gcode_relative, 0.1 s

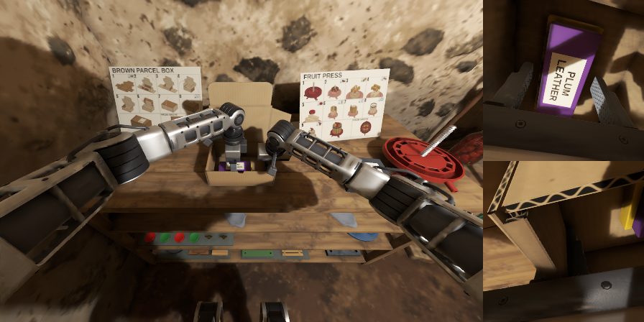R 566 -110 823, 36 0 -93, 0 100 0, 9. L 540 27 838, -1 0 -100, 100 0 -1, 72. Base. Head 0 45. Camera 121 0 1282, 71 0 -71, 0 -100 0

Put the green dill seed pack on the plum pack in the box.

T1 G91 G1 X0.0 Y0.0 Z0.0 A0.0 B0.0 C0.0 S4.2
T2 G91 G1 X-0.7 Y0.0 Z11.2
